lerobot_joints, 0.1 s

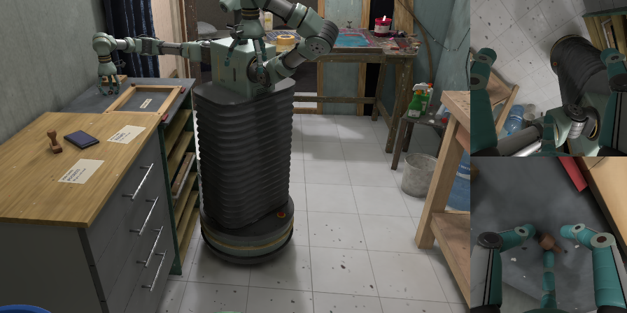R joints 90 62 -74 86 -141 134 89, 497 -448 937, 0 0 -100, 43 90 0, 43, tips 0 -29 147, 23 13 146, -27 16 147. L joints 170 59 -122 105 -117 164 -75, 274 359 1210, 0 0 -100, 68 -74 0, 142, tips 0 82 147, 71 -41 147, -71 -41 147. Torso joints 267. Base. Camera 1113 1346 1599, -53 -68 -51, -78 62 -2
{"right_j1.pos": 89.7, "right_j2.pos": 62.2, "right_j3.pos": -73.8, "right_j4.pos": 85.7, "right_j5.pos": -141.1, "right_j6.pos": 134.1, "right_j7.pos": 88.8, "right_grip.pos": 30, "right_thumb_x.pos": 0.0, "right_thumb_y.pos": -29.4, "right_thumb_z.pos": 146.8, "right_index_x.pos": 23.2, "right_index_y.pos": 13.5, "right_index_z.pos": 146.4, "right_middle_x.pos": -27.3, "right_middle_y.pos": 15.8, "right_middle_z.pos": 146.7, "left_j1.pos": 169.7, "left_j2.pos": 58.7, "left_j3.pos": -121.7, "left_j4.pos": 104.6, "left_j5.pos": -116.9, "left_j6.pos": 163.8, "left_j7.pos": -74.8, "left_grip.pos": 100, "left_thumb_x.pos": 0.0, "left_thumb_y.pos": 82.0, "left_thumb_z.pos": 146.6, "left_index_x.pos": 71.1, "left_index_y.pos": -41.0, "left_index_z.pos": 146.5, "left_middle_x.pos": -71.1, "left_middle_y.pos": -41.0, "left_middle_z.pos": 146.5, "t1.pos": 266.6, "forward.pos": 0.0, "left.pos": 0.0, "turn_left.pos": 0.0}

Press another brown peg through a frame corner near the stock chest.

{"right_j1.pos": 94.3, "right_j2.pos": 62.4, "right_j3.pos": -75.3, "right_j4.pos": 84.5, "right_j5.pos": -139.9, "right_j6.pos": 136.0, "right_j7.pos": 81.3, "right_grip.pos": 20, "right_thumb_x.pos": 0.0, "right_thumb_y.pos": -23.7, "right_thumb_z.pos": 144.8, "right_index_x.pos": 16.0, "right_index_y.pos": 9.4, "right_index_z.pos": 144.2, "right_middle_x.pos": -19.4, "right_middle_y.pos": 10.8, "right_middle_z.pos": 144.5, "left_j1.pos": 169.8, "left_j2.pos": 58.7, "left_j3.pos": -121.8, "left_j4.pos": 104.6, "left_j5.pos": -116.9, "left_j6.pos": 163.8, "left_j7.pos": -74.9, "left_grip.pos": 100, "left_thumb_x.pos": 0.0, "left_thumb_y.pos": 82.0, "left_thumb_z.pos": 146.6, "left_index_x.pos": 71.1, "left_index_y.pos": -41.0, "left_index_z.pos": 146.5, "left_middle_x.pos": -71.1, "left_middle_y.pos": -41.0, "left_middle_z.pos": 146.5, "t1.pos": 266.7, "forward.pos": 0.1, "left.pos": 0.0, "turn_left.pos": 0.0}
